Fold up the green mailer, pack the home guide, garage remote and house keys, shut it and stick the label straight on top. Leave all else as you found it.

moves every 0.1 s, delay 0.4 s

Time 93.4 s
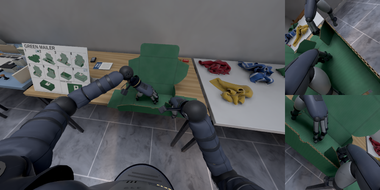C549 R540619327500600506502494600044t515517624i521577625m504576625r488577622l472579609e581626256 L507626350504600506403502522096t515511622i521394624m504394625r488393621l472396602e418589313 E508549

R497501501t501500499m500501500r500502500l500500499e506496505
R499501500t502507498i500496500m500501499l500502500e508497503
R499501499t502513496i500493499m500498498e509497502
R499501498t501510498m500497499e508497501
R500501499t500505499i500497500m500496499r500499500l500499500e506498500
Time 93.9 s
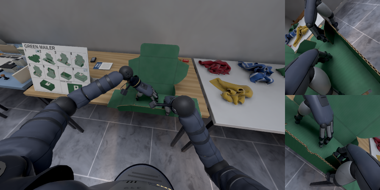C549 R533620329500600500506500600028t514527625i521578625m504563626r487562622l472566610e576625264 L507626350504600506403503522096t515511622i521394624m504394626r488393621l472396602e417589313 E508549

R500501500i500499500r500498500l500498500
Ri500499500m500496499r500497500
Rt500503499l501498500
Rt500504499i500498500
hold
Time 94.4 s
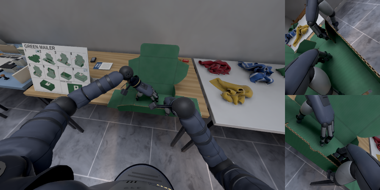C549 R533620327500600500506500600018t515534623i521572625m504563625r487566622l472568610e580623264 L507626350504600506403502522096t515511622i521394624m504393625r488393621l472396602e418589313 E508549

Rt500505499m501497500l500499500
Ri500499500r500499500
Ri500499500l500499500
Rt500502500m500497499r500498500l500499500
Rl500498500
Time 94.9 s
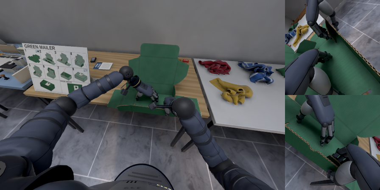C549 R533620327500600500506500600015t515535623i521570625m504561624r487563622l473565609e580623264 L507626350504600506403502522096t515511622i521394624m504393625r488393621l472396602e418589313 E508549

Lm501501500
Rt501503499r500499500
Rt500502499
R502501501t500501500m500499500
R505501501t500499500i500501500m500501500r500501500l500501500
R511501501t500497500i500503500m500503500r500503500l500503500
